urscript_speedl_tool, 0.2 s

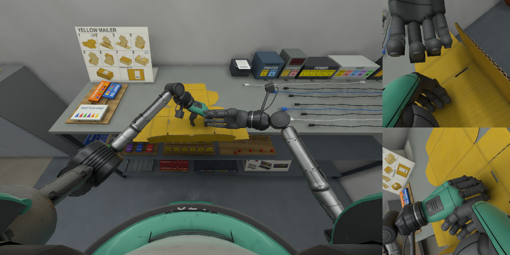R 64 348 321, -99 -9 -5, -10 72 69, 47, tips 15 16 125, 21 77 125, 4 79 125, -12 77 122, -28 79 109. L 42 492 384, 0 100 0, -100 0 -4, 44, tips 15 -17 124, 21 -76 125, 4 -76 125, -12 -77 122, -28 -79 109. Base. Head 0 50. Camera 1360, 0 80 60, 100 0 0

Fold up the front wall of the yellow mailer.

speedl(in_tool([0.120, 0.086, -0.187, -0.13, 0.17, 0.20]), a=5) # right
rq_move(133) # right
set_thumb([0.000, 0.000, 0.000]) # right
set_index([0.000, 0.000, 0.000]) # right
set_middle([0.001, -0.007, 0.000]) # right
set_ring([0.000, 0.000, 0.000]) # right
set_little([0.000, 0.000, 0.000]) # right
speedl(in_tool([0.076, 0.005, -0.059, 0.53, 0.07, -0.03]), a=5) # left
rq_move(136) # left
set_thumb([-0.003, 0.011, -0.001]) # left
set_index([0.001, -0.007, -0.001]) # left
set_middle([0.000, -0.005, 0.000]) # left
set_ring([0.000, 0.000, 0.000]) # left
set_little([0.000, 0.000, 0.000]) # left
set_base([0.000, 0.000, 0.00])
set_head([0.00, 0.00])
